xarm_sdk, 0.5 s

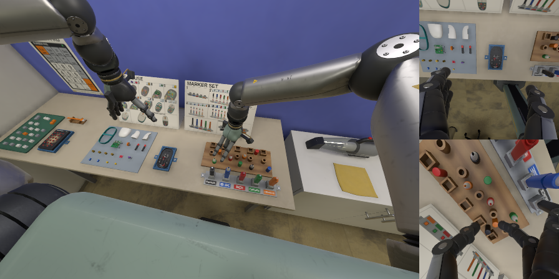R 522 -5 135, 0 -1 -100, -87 49 -1, 31, tips 0 -25 145, 23 100 131, 0 24 147, -23 100 132. L 447 378 329, 0 0 -100, 0 -100 0, 126, tips 0 76 145, 23 -74 147, 0 -74 147, -23 -74 147. Base. Camera 127 18 709, 57 12 -81, 21 -98 0
right.set_servo_cartesian([522.4, -5.4, 134.8, -179.6, -0.3, -119.2])
right.set_gripper_position(208)
right.move_thumb(0.0, -25.0, 145.0)
right.move_index(23.0, 100.3, 131.3)
right.move_middle(0.0, 23.5, 147.1)
right.move_ring(-23.0, 99.8, 131.7)
left.set_servo_cartesian([446.6, 378.3, 328.8, -179.8, -0.1, 0.0])
left.set_gripper_position(850)
left.move_thumb(0.0, 75.7, 144.9)
left.move_index(23.0, -74.0, 146.6)
left.move_middle(0.0, -74.0, 146.6)
left.move_ring(-23.0, -74.0, 146.6)
base.move(0.0, 0.0, 0.0)

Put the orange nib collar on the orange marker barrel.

right.set_servo_cartesian([535.4, -88.7, 94.6, -180.1, -0.2, -89.7])
right.move_thumb(0.0, -24.8, 145.0)
right.move_index(23.0, 102.9, 128.6)
right.move_middle(0.0, 23.6, 147.0)
right.move_ring(-23.0, 103.8, 127.7)
left.set_servo_cartesian([446.8, 377.5, 329.3, -179.8, -0.1, 0.0])
base.move(0.1, 0.2, 0.0)
